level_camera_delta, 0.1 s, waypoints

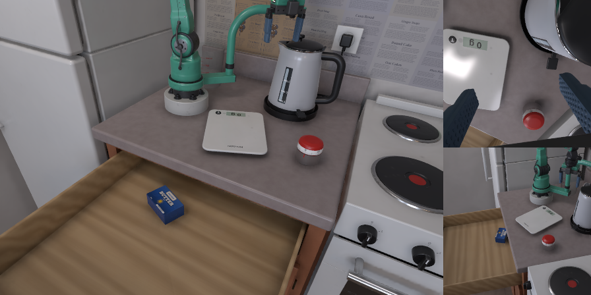R 170 182 778, 0 100 0, 95 0 31, 76. Camera 610, 3 58 82, 100 -5 0

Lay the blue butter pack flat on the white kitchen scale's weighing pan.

hold
